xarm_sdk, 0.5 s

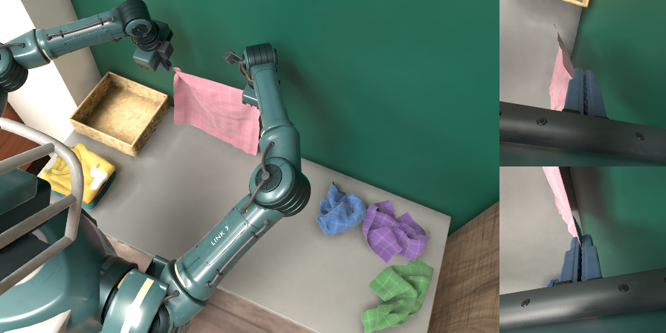R 618 -201 1077, 28 4 -96, 96 1 28, 2. L 615 70 1078, 28 -5 -96, 96 1 28, 2. Base. Camera -14 -397 1911, 46 15 -88, 39 -92 5
right.set_servo_cartesian([618.2, -200.6, 1076.9, 163.8, -2.2, 91.3])
right.set_gripper_position(14)
left.set_servo_cartesian([614.6, 69.6, 1078.1, 163.4, 3.1, 89.8])
left.set_gripper_position(14)
base.move(0.0, 0.0, 0.0)

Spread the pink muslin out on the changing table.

right.set_servo_cartesian([620.3, -200.0, 1060.6, 159.8, -2.1, 91.4])
right.set_gripper_position(0)
left.set_servo_cartesian([616.4, 68.9, 1048.6, 159.4, 3.1, 89.5])
left.set_gripper_position(0)
base.move(0.0, -0.1, 0.0)
